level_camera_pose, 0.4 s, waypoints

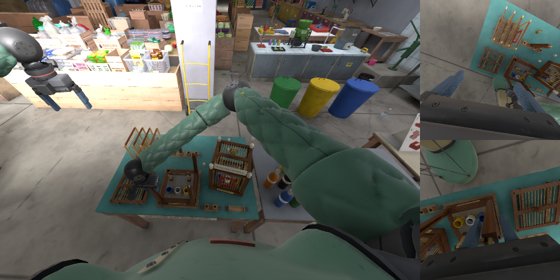R -298 722 283, 0 100 1, -100 0 4, 40. L -551 341 471, 0 100 0, 99 0 12, 110. Base. Head -7 49. Camera 1680, 0 76 65, 100 -1 0
R426680321500600501400500504040 L362585368500600500599500512110 B500500500 E500500

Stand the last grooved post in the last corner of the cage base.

R426662322500600501400500505040 E501500
